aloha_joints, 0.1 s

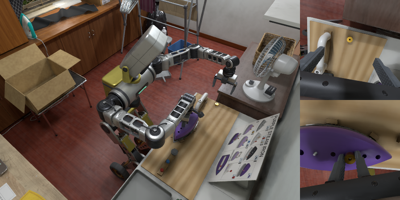R joints 93 4 -91 94 -87 89 -107, 367 65 93, 0 0 -100, 30 -95 0, 23. L joints 96 64 -81 86 92 -105 -69, 462 394 171, 0 0 -100, 100 -2 0, 110. Torso joints 332. Base. Camera 602 -630 1065, -39 56 -74, 82 57 0
[1.677, 1.117, -1.407, 1.500, 1.599, -1.829, -1.203, 1.00, 1.631, 0.072, -1.580, 1.647, -1.513, 1.560, -1.872, 0.21, 0.332, 0.000, 0.000, 0.000]

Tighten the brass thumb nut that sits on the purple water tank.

[1.676, 1.118, -1.408, 1.500, 1.598, -1.828, -1.203, 1.00, 1.638, 0.071, -1.588, 1.647, -1.507, 1.553, -1.374, 0.12, 0.332, 0.000, 0.000, 0.000]
